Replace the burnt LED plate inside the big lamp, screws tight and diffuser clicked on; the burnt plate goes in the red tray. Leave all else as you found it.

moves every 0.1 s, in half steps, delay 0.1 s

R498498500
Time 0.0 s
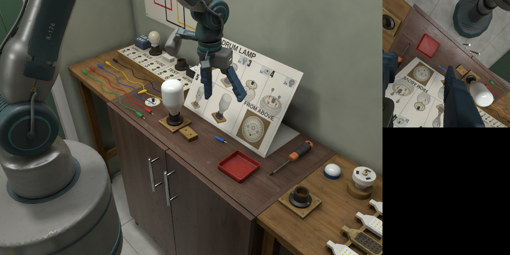C538 R509653483500600500412500548090e447529442

B504503500
B513512500
R496496502 B525522500
B534531499
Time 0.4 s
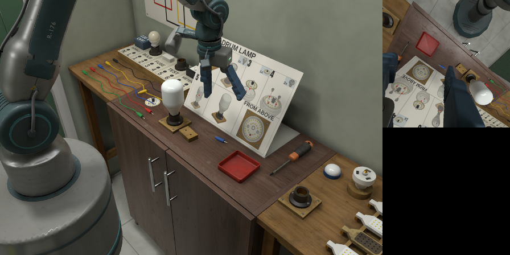C538 R508653486500600500412500548090e447529445

R496498504 B540536499
B541537500
B536533500
B527524500
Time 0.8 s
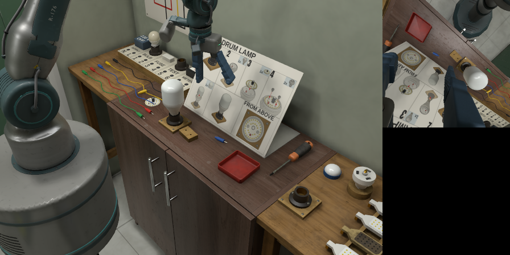C538 R502653511500600500412500548090e441529470

B515513500
hold
hold
hold
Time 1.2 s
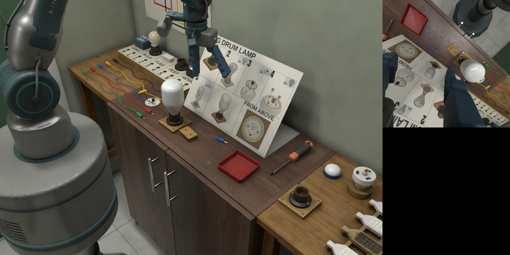C538 R501653515500600500412500548090e439529474

hold
hold
hold
hold
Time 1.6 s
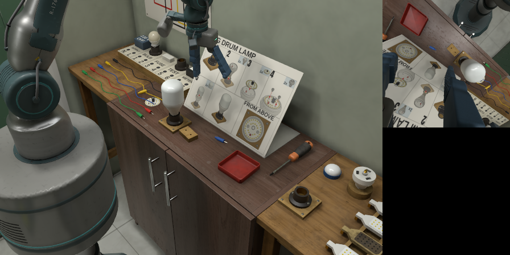C538 R501653515500600500412500548090e440529474

R490500501496494500500
R480502503490486497500
R466506508482472495500
R453508510476460495500
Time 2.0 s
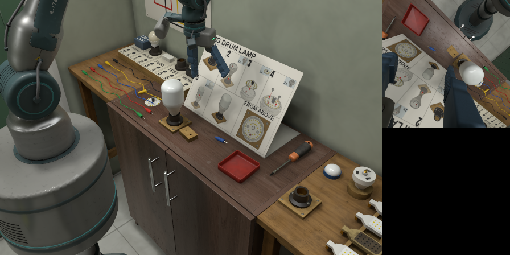C538 R499654516501600495409503542090e439529476

R441512513468448494500
R437512515464442492500
R433514517462438490500
R435512517462438490500
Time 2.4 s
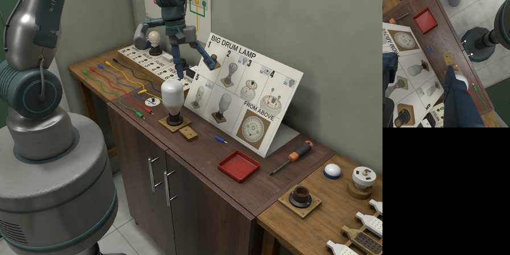C538 R488657519513596475401514503090e433530483

R437512515462438490500
R441512517464438490500
R443512517465436488500
R443512519465436486500
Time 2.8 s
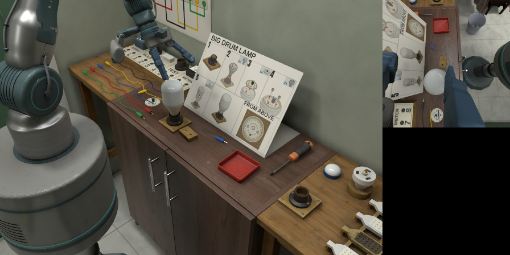C538 R475660522535585462412516455090e424531493

R443510519467438486500
R445510519469438486500
R451508516471444488500
R459508514475452489500
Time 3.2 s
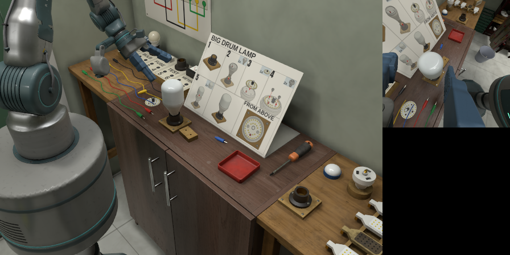C538 R462662527564569466448506415090e410535505

R471506511482466493500
R482504507490478495500
R492500502496490498500
hold
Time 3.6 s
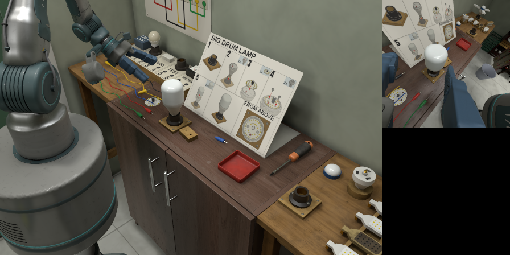C538 R458664529572563473465500406090e405537508

hold
hold
hold
R502496496
R502496494
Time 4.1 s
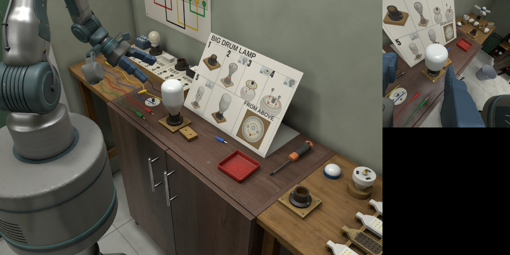C538 R458664529573563473465500406090e405537508

hold
hold
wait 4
R510506493
R525516485
